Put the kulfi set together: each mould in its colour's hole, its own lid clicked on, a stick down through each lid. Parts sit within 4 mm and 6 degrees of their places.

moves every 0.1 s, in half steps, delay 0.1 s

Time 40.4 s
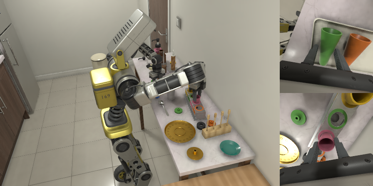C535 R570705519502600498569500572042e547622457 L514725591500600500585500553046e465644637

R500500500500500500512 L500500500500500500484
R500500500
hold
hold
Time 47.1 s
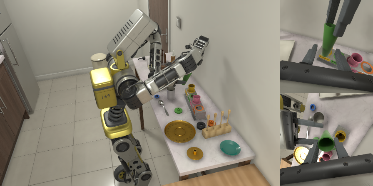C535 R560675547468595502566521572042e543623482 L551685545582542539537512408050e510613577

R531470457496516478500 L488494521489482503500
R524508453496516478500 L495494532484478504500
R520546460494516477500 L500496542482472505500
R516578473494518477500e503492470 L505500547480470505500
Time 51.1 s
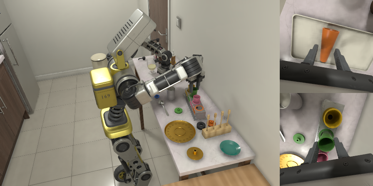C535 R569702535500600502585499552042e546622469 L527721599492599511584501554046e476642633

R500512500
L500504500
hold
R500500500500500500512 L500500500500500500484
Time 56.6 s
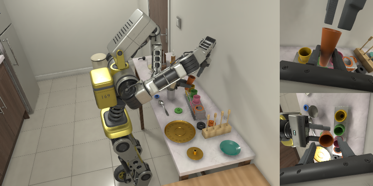C535 R564674534467594502590532529060e544619471 L562688533595531494494500400033e511620587

R493520502
R496510499
hold
R500500500
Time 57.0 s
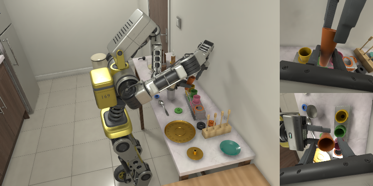C535 R563678534467594502591531529060e545620470 L562688533595531494494500400033e511620587

R499500502502500501478
hold
hold
hold
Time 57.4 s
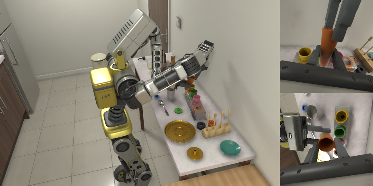C535 R563678534467594503591531529042e545620470 L562688533595531494494500400033e511620587

L500500500502500501517
hold
hold
hold
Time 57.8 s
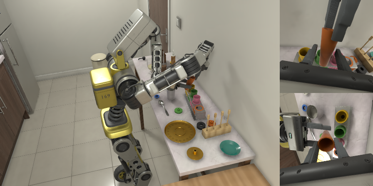C535 R563678534467594503591531529042e545620470 L562688533595531494494501400050e511620587

L496498501
L479494502
R502496499 L462488503498498499500
R507480498499498498500 L460484507493492502500
R514462494499494496500 L467486513488484505500
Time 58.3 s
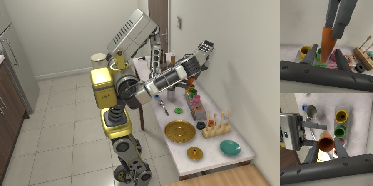C535 R563678534467594503591531529042e545620470 L558687534595531495494500400050e510619588

R520452475501484490500 L475488522486478506500
R522456454504476485500e487466465 L481488528483476508500
R518472430503472482500 L489486532481474507500
R513496418503470482500 L495484538481472509500
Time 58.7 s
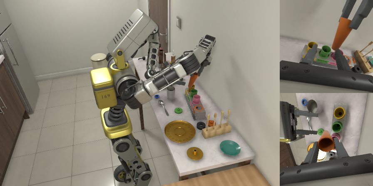C535 R567669529473596501589524539042e543615467 L552684538594535505509490401050e509619591

R512526418504470480500 L500484544481472509500e480492534
R509552426504470480500 L503486547479470508500e480492534
R507568440502470480500 L505486545478468510500
R507572454502470480500 L507488546478468510500
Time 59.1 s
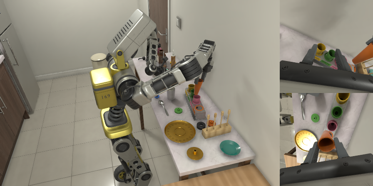C535 R570675510490599499579509561042e541614445 L552680548588544520533475409050e504618600

R505560468502476486500 L509488546479470508500
R504540480503484490500 L508488544479470508500
R500520492 L507490546478468510500
L505492545478468510500
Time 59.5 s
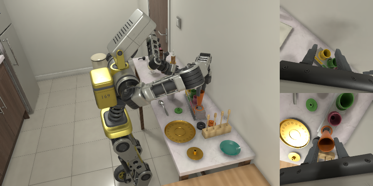C535 R571686504499600500569500572042e542616440 L553678557579553530552465422050e501618605

L504492545479470508500
R502500501 L501494546479470508500
L499496546479470508500
R500500500 L497498545478470510500
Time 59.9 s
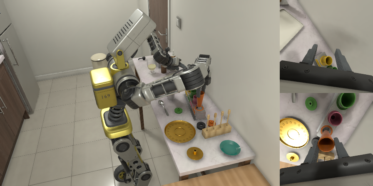C535 R571687504500600500569500572042e542617439 L554676567567564537571458443050e496620612

L493500546478470510500
L491502545479468508500
L487504544479468508500
L485506544480470511500e475506522
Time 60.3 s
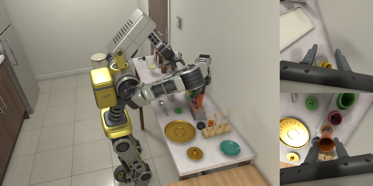C535 R571687504500600500569500572042e542617439 L553676577554574540584456468050e491622618

L483508543478470510500e473506521
L483508543478470510500
L480508540478470510500
L478510539479468508500
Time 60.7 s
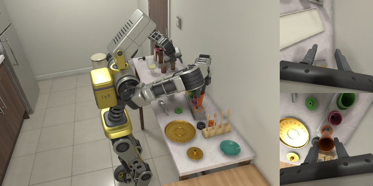C535 R571687504500600500569500572042e542617439 L550678586539584537592460495050e485624623

L479512537479468508500
L477512537478470510500
L475512536478470510500
L475512536480468511500
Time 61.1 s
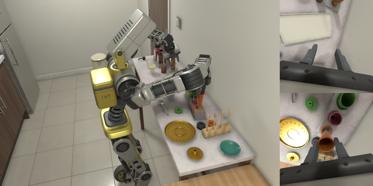C535 R571687504500600500569500572042e542617439 L545680594524592530592468523050e479628628

L475514534480468511500
L474514532479470508500
L474514532479470508500
L474514532478470510500
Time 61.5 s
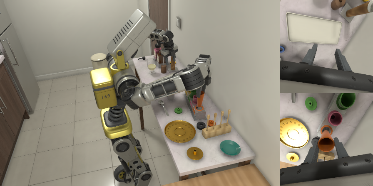C535 R571687504500600500569500572042e542617439 L539683602512597519586480548050e473632632

L474514532478470510500
L477512529481472509500e469508512
L483508522486478506500
L489504516491486504500
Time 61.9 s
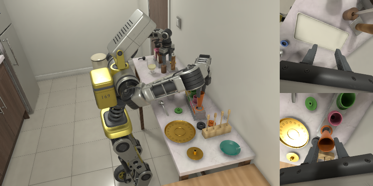C535 R571687504500600500569500572042e542617439 L534686609502600505574495567050e467635635

L494504507495494503500
hold
L500500500500500500500
hold
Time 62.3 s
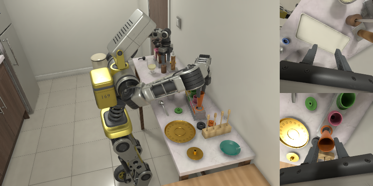C535 R571687504500600500569500572042e542617439 L532687611500600500569500572050e465636636

R500502500
R502518501
R502536501502500501500
R502554501504500499500e508516500
R501562498
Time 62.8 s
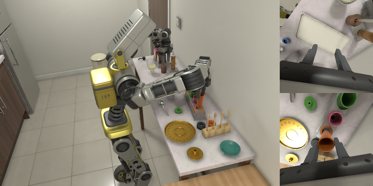C535 R571691504500600500569500572042e543619439 L532687611500600500569500572050e465636636

R500556500
R500542500
R500530500
R500522500500500500512
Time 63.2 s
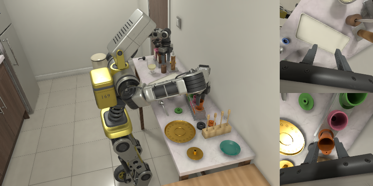C535 R571702504500600502569498572042e545623440 L532687611500600500569500572050e465636636

R500512500
R500504500
hold
R500496500
R500480500500498500500
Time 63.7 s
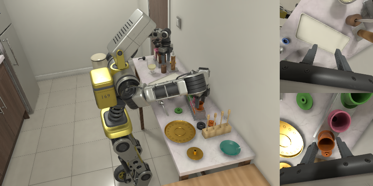C535 R571705504500600502569498572054e545624440 L532687611500600500569500572050e465636636

R498460501500496500500
R483444508500490500500
R464442517500482500500
R440462528498476499500e488470511
